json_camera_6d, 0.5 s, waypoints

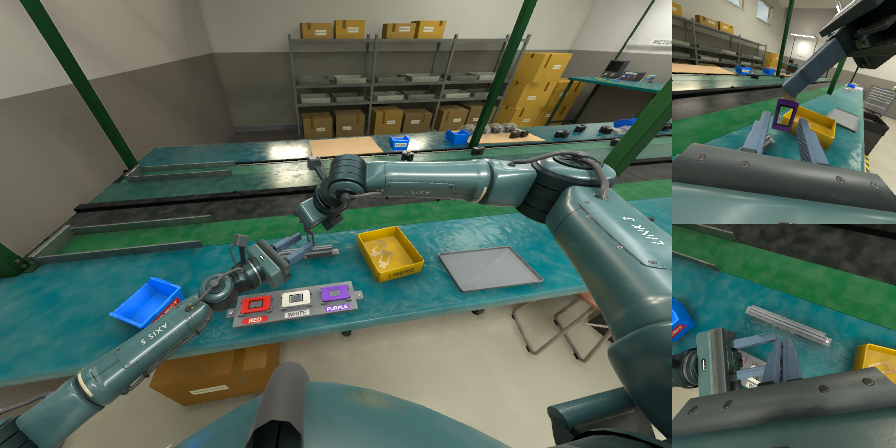R -65 0 545, -40 36 84, 72 -44 53, 1. L -85 47 563, 72 -44 54, 69 47 -55, 37. Base. Head -10 40. Camera 534, 0 -77 -64
{"right": {"position": [-0.065, 0.000, 0.545], "rotation": [-0.568, -0.819, 0.082, 0.718, -0.445, 0.535], "gripper": 0.001}, "left": {"position": [-0.085, 0.047, 0.563], "rotation": [0.014, -0.768, -0.640, 0.692, 0.470, -0.548], "gripper": 0.037}, "base": [0.000, 0.000, 0.000], "head": [-0.181, 0.699]}

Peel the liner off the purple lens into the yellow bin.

{"right": {"position": [-0.064, 0.000, 0.545], "rotation": [-0.568, -0.819, 0.082, 0.719, -0.445, 0.535], "gripper": 0.003}, "left": {"position": [-0.079, 0.044, 0.566], "rotation": [-0.040, -0.737, -0.675, 0.679, 0.475, -0.559], "gripper": 0.037}, "base": [0.000, 0.000, 0.000], "head": [-0.180, 0.699]}
